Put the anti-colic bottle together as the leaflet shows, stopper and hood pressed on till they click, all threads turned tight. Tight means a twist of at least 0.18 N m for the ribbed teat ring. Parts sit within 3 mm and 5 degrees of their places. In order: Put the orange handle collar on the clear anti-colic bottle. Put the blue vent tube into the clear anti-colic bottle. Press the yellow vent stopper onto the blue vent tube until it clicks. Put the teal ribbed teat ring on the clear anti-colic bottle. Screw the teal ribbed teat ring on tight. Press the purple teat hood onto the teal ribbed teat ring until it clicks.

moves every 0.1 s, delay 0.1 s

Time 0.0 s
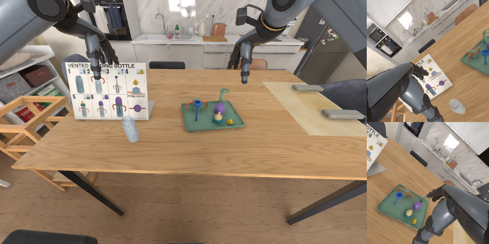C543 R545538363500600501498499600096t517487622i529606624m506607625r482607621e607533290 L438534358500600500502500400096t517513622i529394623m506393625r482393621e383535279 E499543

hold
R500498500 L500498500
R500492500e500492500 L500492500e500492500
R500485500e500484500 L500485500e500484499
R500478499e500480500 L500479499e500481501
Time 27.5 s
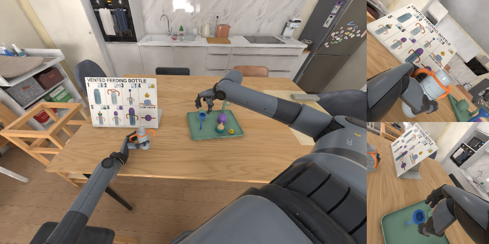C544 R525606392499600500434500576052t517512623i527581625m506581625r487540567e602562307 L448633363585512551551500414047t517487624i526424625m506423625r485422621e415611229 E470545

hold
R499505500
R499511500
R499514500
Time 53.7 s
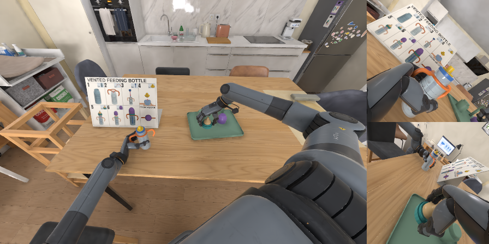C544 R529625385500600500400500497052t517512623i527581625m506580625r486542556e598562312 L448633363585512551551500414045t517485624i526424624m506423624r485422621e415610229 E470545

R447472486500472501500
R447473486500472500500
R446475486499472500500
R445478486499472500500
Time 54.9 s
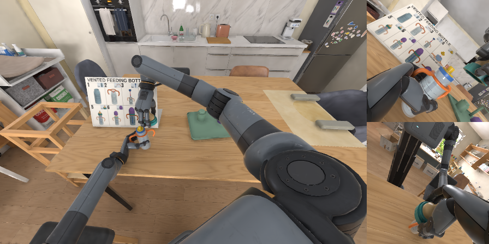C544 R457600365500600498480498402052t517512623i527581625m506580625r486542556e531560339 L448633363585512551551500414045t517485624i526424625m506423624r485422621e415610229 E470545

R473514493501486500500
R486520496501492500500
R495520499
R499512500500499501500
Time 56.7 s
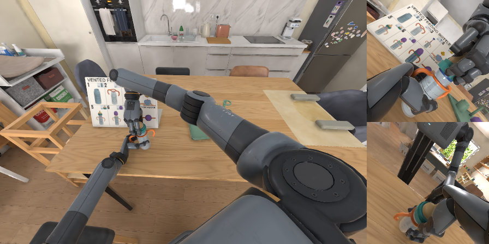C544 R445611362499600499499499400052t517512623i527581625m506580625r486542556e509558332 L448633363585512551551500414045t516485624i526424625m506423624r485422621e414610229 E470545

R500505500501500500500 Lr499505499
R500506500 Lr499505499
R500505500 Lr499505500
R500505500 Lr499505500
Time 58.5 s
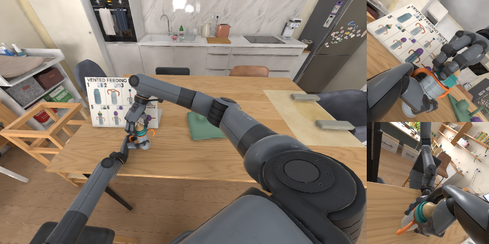C544 R445615363500600501430501428052t517513623i527582625m506581625r486542556e531567337 L448633363585512551551500414045t518485624i526424625m506423624r485422621e414610229 E470545

R500501500500554501500 Li499522494r499505499
R501501499500551500500e536511492 Li499522494r499505499
R501501499501550500500e524520488 Li499522494r499505499
R501501499501550500500 Li499522494r499505500
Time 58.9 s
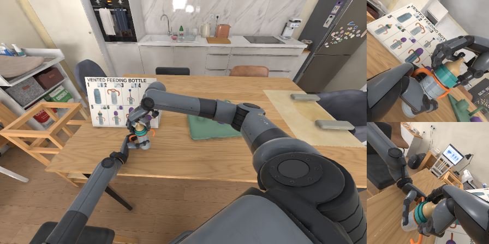C544 R446615362501600501400501500052t517513623i527582625m506581625r486542556e552572336 L448633363585512551551500414045t517486624i526424625m506423624r485422621e414610230 E470545

R500501499501551500500 Lr499505500
R500501499501553500500 Lt503461488r499505500
R499501499501556500500 Lr499505499
R499501499501557499500 Li499521495r499506499
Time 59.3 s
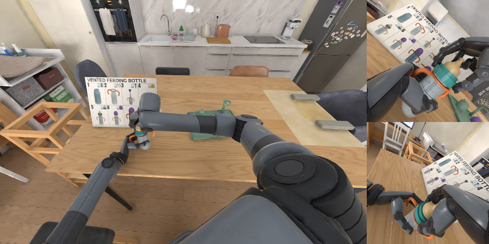C544 R446615362500600500430500571052t517513623i527582625m506581625r486542556e553581331 L448633363585512551551500414045t517486624i526424625m506423624r485422621e414610229 E470545

R499501499501557499500e455510496 Li499521495r499506499
R499501499501557499500 Li499522495r499505499
R499500499501556499500t500511499i500494500r500501500 Li499521495r499505499
R499500498501538498500t500505500i500497500m500497500e461502491 Lr499505499
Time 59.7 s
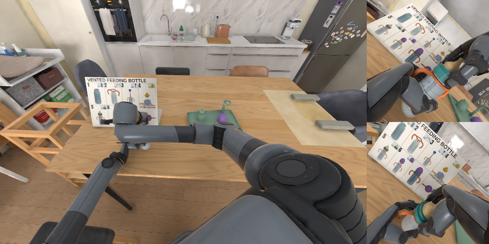C544 R446615362500600500509500600052t517513623i527582625m506581625r486542556e535587328 L448633363585512551551500414045t517485624i526424625m506423624r485422621e414610229 E470545

R500499499500517498500t500499500i500501500m500501500r500499500 Lr499505500
R501499500i500501500m500501500r500499500 Li499521495r499505500
R501499500500500500500t500499500i500502500m500502500 Li499522495r499505499
R501499500500493500500t500498500i500502500m500502500 Li499522495r499506499
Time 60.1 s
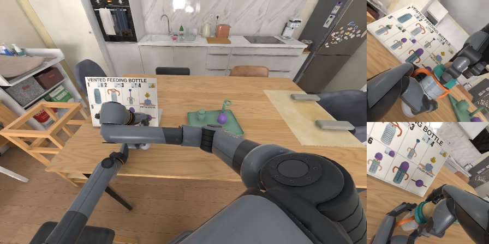C544 R446615362501600500533500594056t516511623i527584625m506583625r487542556e525587326 L448633363585512551551500414045t517485624i526424625m506423624r485422621e414610229 E470545

R501500500500485500500t500495500i500504500m500504500r500500501 Lt504462489i499522495r499506499
R500500500500470500500t500495500m500505500r500499505 Li499522494r499505499
R501500501500455501500r500500506 Li499522494r499505499
R502500501500447501500r500499505e551488510 Li499522494r499505500
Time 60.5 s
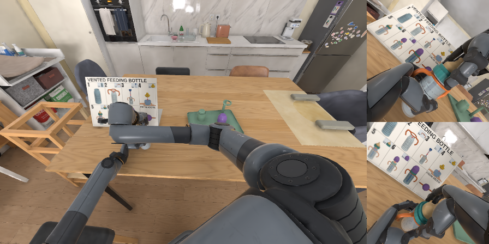C544 R446615362502600500499500600065t516506623i527587625m506587625r487541559e532587328 L448633363585512551551500414045t517485624i526424625m506423624r485422621e415610229 E470545

R502500501499445501500r500499505 Li499521495r499505500
R501500501499445501500r500499504 Li499521495r499505500
R499499501499446501500 Li499521495r499506499
R499499501499448501500r500500502 Li499521495r499506499
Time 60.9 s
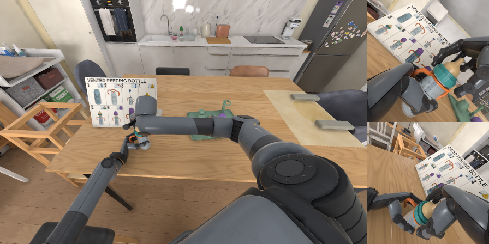C544 R446615362502600501425501567066t516505623i527588625m506588625r487540565e551581331 L448633363585512551551500414045t517485624i526424625m506423624r485422621e414610229 E470545

R499499501499449502500r500500501 Li499521495r499506499
R500499502499450502500 Li499521495r499505499
R500499502499451501500 Li499521495r499505499
R498498501499450501500t501500500 Li499521495r499505500
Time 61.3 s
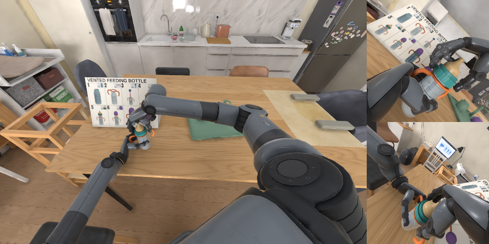C544 R446616363500600501400501496066t516505623i527588625m506588625r487540567e555573335 L448633363585512551551500414045t517485624i526425625m506423624r485422621e414610229 E470545

R497498500499448501500 Li499521495r499505500
R497498499499446500500t500506500i500495500m500495500 Li499521495r499505500
R498499498499445500500 Li499521495r499506499
R498499498499445500500t500505500i500495500m500495500 Lt505462489i499521495r499506499
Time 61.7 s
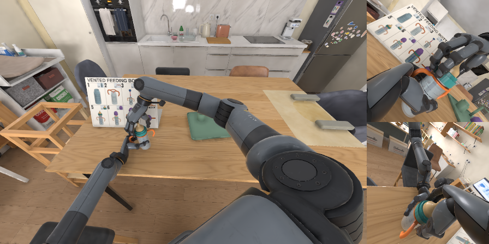C544 R445615363499600501433500426061t517508623i527585625m506586625r487540567e538569337 L448633363585512551551500414045t517485624i526424625m506423624r485422621e415610229 E470545

R499500498499445500500t500504500i500501500m500495500 Li499521495r499506499
R499499498500455499500t500504500m500495500 Li499522494r499505499
R500498498500477499500t501500500i500499500m500499500 Li499522494r499505499
Rt500505500i500496500m500498499r500500499 Li499522494r499505500
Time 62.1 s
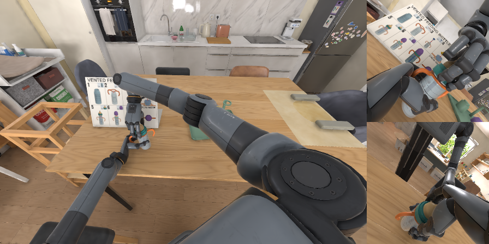C544 R445615362498600499497499400056t517511624i527585625m506582625r487540567e511561333 L448633363585512551551501414045t518485624i526425625m506424624r485422621e415610229 E470545

Rt500511500i500494500m500496499r500500497 Lt503461489i499521495r499505500
R501500501500511499500t500514499i500494500m500494499 Li499521495r499505500
R500501501500533499500r500500497e542512514 Li499521495r499505499
R500501500501550500500t502513498i499493499m500492498r500500497 Li499521495r499505499
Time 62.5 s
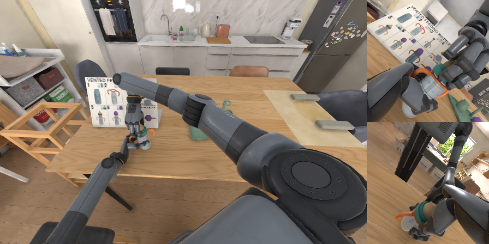C544 R445615363499600500485500401053t516513624i527582625m506582625r487540564e511561333 L448633363585512551551500414045t518485624i526425625m506424624r485422621e415610229 E470545

R503501501500556500500r500500497 Li499521494r499505499
R503501501500557501500r500500497 Li499521494r499505499
R501500500500556501500m500493499r500500497 Li499522494r499505499
R500500499500554501500e549504496 Li499522495r499505500
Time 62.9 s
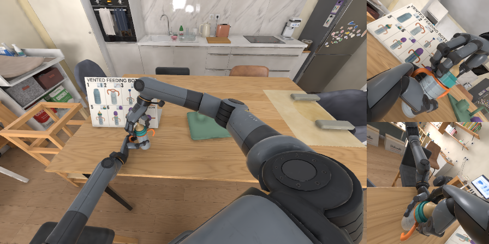C544 R445615363500600501417501445052t517513623i527582624m506581624r487540560e538569337 L448633363585512551551500414045t518485624i526424624m506424624r485423621e414610229 E470545

R500501499500551501500r500501498e537508493 Li499521495r499505500
R501500499500549501500e524519489 Lt502462489i499522495r499505500
R501500499500550500500 Li499522494r499505499
R500500499501552500500t500513499m500492499r500501499 Li499522495r499505499
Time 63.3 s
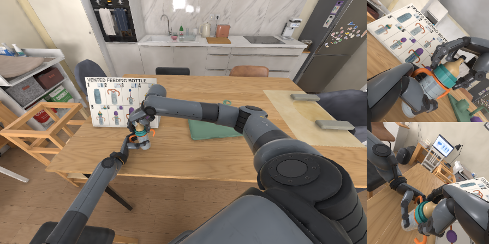C544 R446615362500600500402500519052t517513623i527582624m506581624r487541558e555574335 L448633363585512551551500414045t517485624i526424625m506424624r485422621e414610230 E470545

R499500499501553500500 Li499521495r499505499
R499500499501555500500 Li499521495r499505500
R499500499501557499500 Li499521495r499505500
R499500499501557499500e454510496 Li499521495r499505500
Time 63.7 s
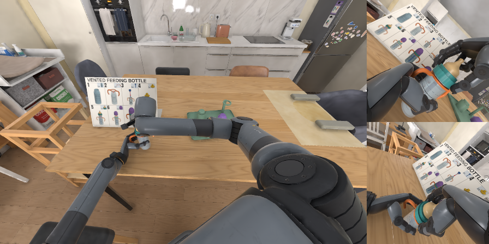C544 R446616362500600500447500585052t516513624i527582624m506581625r487542557e550583331 L448633363585512551551500414045t517485624i526425625m506423624r485422621e414610229 E470545

R499500499501557499500 Li499521495r499505499
R499500499501555498500 Li499521495r499506499
R500499499501538498500e461502491 Li499521495r499505499
R500499499 Li499521495r499505499
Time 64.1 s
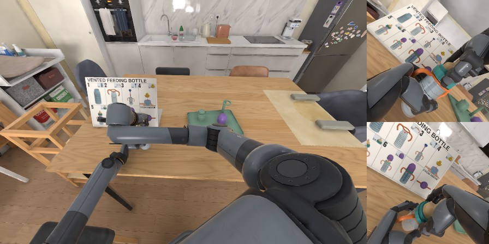C544 R446616362500600500525500597052t516513624i527582624m506581625r487542557e530588327 L448633363585512551551501414045t517486624i526425625m506424624r485422621e415610229 E470545

R501499500501503499500 Li499521495r499505499
Lt504461489i499521495r499505500
Rt501511499i500494500m500494499r500501500 Li499521495r499505500
R500499499500501500500t500505500i500498500m500497500 Li499521495r499505500
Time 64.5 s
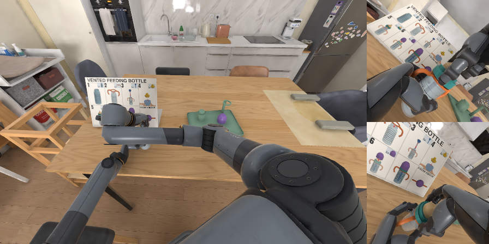C544 R446616362501600500531499595052t516513624i527582624m506581625r487542557e525587326 L448633363585512551551501414045t517485624i526425625m506423624r485422621e414610229 E470545

R499498499500502500500t500499500i500501500m500501500r500499500 Li499521495r499505499
Ri500501500m500501500r500499500 Li499521495r499506499
Rt500498500i500502500m500502500 Li499521495r499505499
R501499500500493500500t500498500i500502500m500502500 Li499521495r499505500
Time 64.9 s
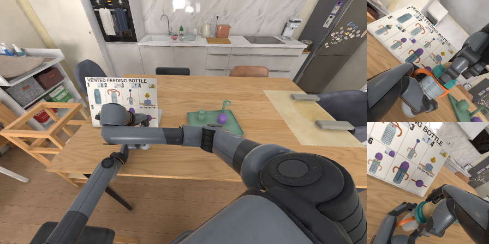C544 R446616362501600500533499594056t517511624i527584625m506583625r487542557e525587326 L448633363585512551551501414045t517485624i526425625m506423624r485422621e415610229 E470545

R501500500500484500500t500495500i500504500m500504500 Li499521495r499505500
R501501501499470500500t500495500i500504500m500504500r500499505 Li499521495r499505499
R501500501499455500500i500502500r500498506 Li499521495r499506499
R501500501500448501500r500498506e550488511 Li499521495r499505499
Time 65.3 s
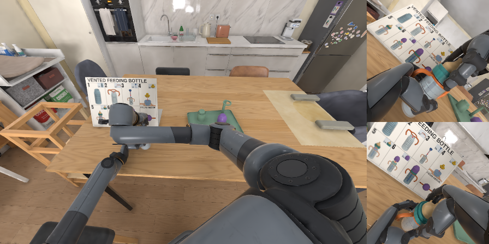C544 R446616362502600500499500600065t516506624i527588625m506587625r487541560e532587328 L448633363585512551551500414045t517485624i526425625m506423624r485422621e415610230 E470545

R501500501500446501500r500500505 Li499521495r499505500
R501500501499445501500 Li499521495r499505500
R500499501499445501500r500500502 Li499521495r499505499
R499499501499447501500r500500501 Li499521495r499506499
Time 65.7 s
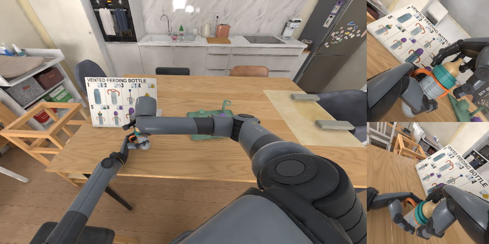C544 R446616362502600501426500567066t516505624i527588625m506588625r487540566e551580332 L448633363585512551551500414045t517485624i526425625m506423624r485422621e414610229 E470545

R499498502499450501500r500500501 Li499521495r499505499
R500499502499451501500 Li499521495r499505500
R499499501499451501500 Li499521495r499505500
R498498501498450501500 L500500500i499521495r499505499
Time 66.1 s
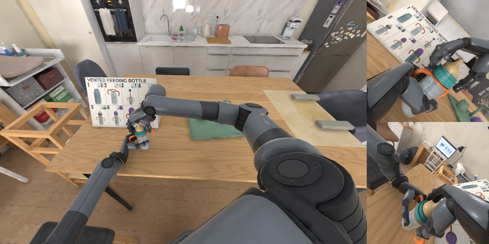C544 R446616362501600502400501496066t516505624i527588625m506588625r487540567e555571335 L448633363585512551551500414045t517485624i526425625m506423624r485422621e414610229 E470545

R498498500498447501500 Li499521495r499506499
R498499499499446501500t500504500i499494500m500495500 Li499521495r499505499
R498499499499445500500 Li499521495r499505500
R498499498499445500500t500504500i499495500m500495500 Li499521495r499505500
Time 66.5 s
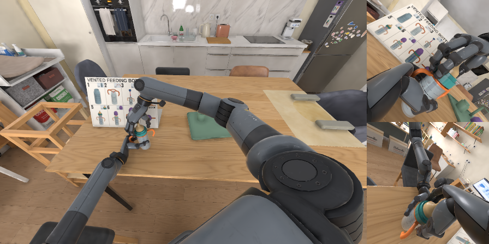C544 R446616363499600501433500426061t516507624i527585625m506585625r487540567e538568338 L448633363585512551551500414045t517485624i526425625m506423624r485422621e414610229 E470545

R498500498499445500500t500504500i500501500m500495500 Li499521495r499505500
R499499498499456499500t500504500m500500499 Li499521495r499505499
R500499498500478498500t500504500 Lt504461489i499521495r499505499
R501499499501494499500t501502500i500498500m500497499 Li499521495r499505499
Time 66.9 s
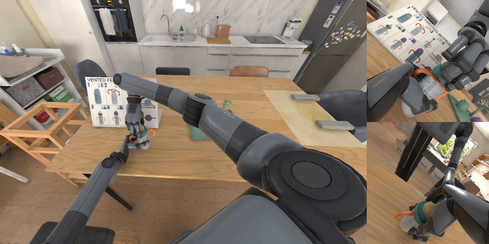C544 R445616362498600499497499400057t516511624i527585625m506582625r487540567e511561333 L448633363585512551551500414045t517485624i526425625m506423624r485422621e415610230 E470545

Rt501506500i500495500m500493500r500500498 Li499521495r499505499
R502500501500510500500t501511499i499493500m500491499r500500497 Li499521495r499505499
R500501501500530499500t501513499i500494500r500500497e538510513 Li499521495r499505500
R500500501500545499500t501514499i500494500m500492499r500500497 Li499521495r499505500
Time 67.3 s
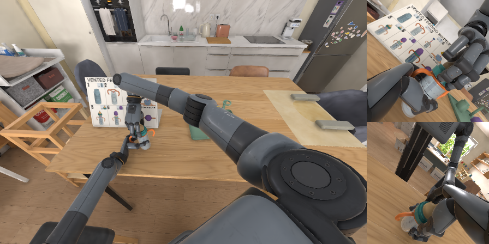C544 R445616362499600500487500401053t517512624i527582625m506581624r487540564e511561333 L448633363585512551551500414045t517485624i526425625m506423624r485422621e415610229 E470545

R502500501500551500500r500500497 Li499521495r499505500
R503501501500553501500r500500497 Li499521495r499505499
R502501501500552501500r500500497 Li499521495r499506499
R501501500500551500500e550503498 Li499521495r499505499
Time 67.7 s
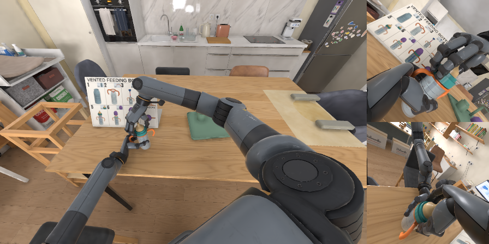C544 R445615363500600501422500438053t517512624i527582625m506581625r487540561e536568337 L448633363585512551551500414045t517485624i526425625m506423624r485422621e414610229 E470545

R501501500500551500500m500491498r500501497 Li499521495r499505499
R501501499500550500500e531513491 Li499521495r499505499
R501501499501549500500e519522488 Li499521495r499505500
R501501499501549500500r500501499 Li499521495r499505500
